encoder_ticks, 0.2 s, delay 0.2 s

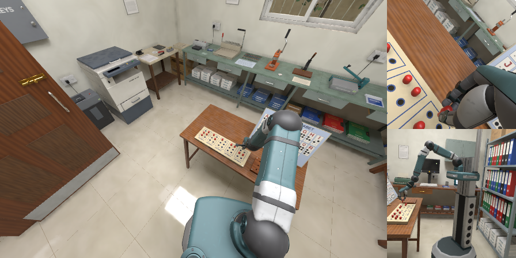R joints 9 62 102 -21 0, 616 -77 86, 0 0 -100, 99 -16 0, 7, tips 14 35 124, 21 57 126, 4 58 125. Torso joints 795. Base. Camera 15 190 962, 62 14 -78, 22 -98 0
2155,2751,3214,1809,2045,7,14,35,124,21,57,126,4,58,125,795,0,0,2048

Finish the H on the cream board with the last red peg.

2148,2771,3195,1805,2051,0,16,50,120,20,47,122,4,53,123,795,0,0,2048
